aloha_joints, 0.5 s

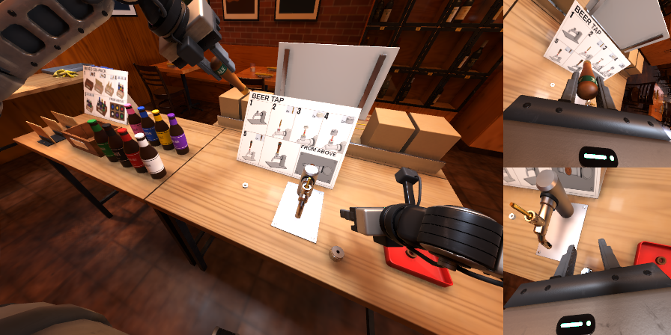R joints 58 62 -76 138 -146 72 65, 414 -171 129, 62 16 -77, 25 -97 0, 42. L joints 103 56 -72 104 -93 71 62, 532 193 405, 65 -35 -67, 0 -88 47, 30. Torso joints 435. Base. Camera 121 21 495, 72 19 -67, 25 -97 0
[1.800, 0.985, -1.259, 1.822, -1.630, 1.245, 1.086, 0.27, 1.015, 1.085, -1.321, 2.406, -2.541, 1.249, 1.126, 0.38, 0.435, 0.000, 0.000, 0.000]

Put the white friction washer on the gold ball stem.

[1.797, 0.989, -1.257, 1.824, -1.628, 1.237, 1.088, 0.00, 1.137, 0.651, -1.363, 2.318, -2.532, 1.466, 1.172, 0.38, 0.435, 0.000, 0.000, 0.000]
